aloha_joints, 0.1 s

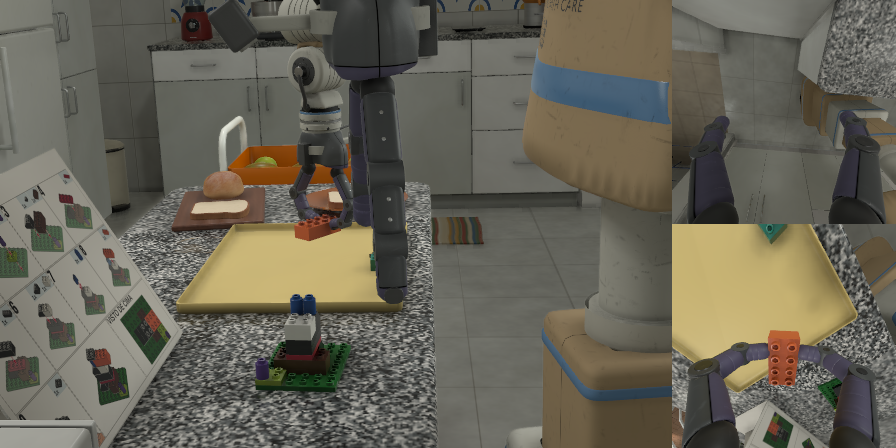R joints 96 58 -116 109 -68 -5 9, 335 -390 107, 0 -1 -100, -65 76 -1, 26, tips 0 -22 129, 0 20 130. L joints 142 -11 124 113 49 37 -101, 334 424 324, 0 0 -100, 0 -100 0, 126, tips 0 75 146, 0 -74 147. Torso joints 533. Base. Camera 383 944 473, -5 -96 -26, -100 6 -4
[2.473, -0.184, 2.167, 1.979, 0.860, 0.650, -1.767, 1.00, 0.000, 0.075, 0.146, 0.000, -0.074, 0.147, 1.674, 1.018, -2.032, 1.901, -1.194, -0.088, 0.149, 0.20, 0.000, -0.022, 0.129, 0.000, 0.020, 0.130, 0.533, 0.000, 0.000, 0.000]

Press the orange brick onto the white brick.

[2.477, -0.183, 2.167, 1.978, 0.859, 0.654, -1.767, 1.00, 0.000, 0.075, 0.146, 0.000, -0.074, 0.147, 1.684, 0.864, -2.018, 1.941, -1.196, -0.079, 0.200, 0.09, 0.000, -0.009, 0.123, 0.000, 0.000, 0.119, 0.532, 0.000, 0.000, 0.000]
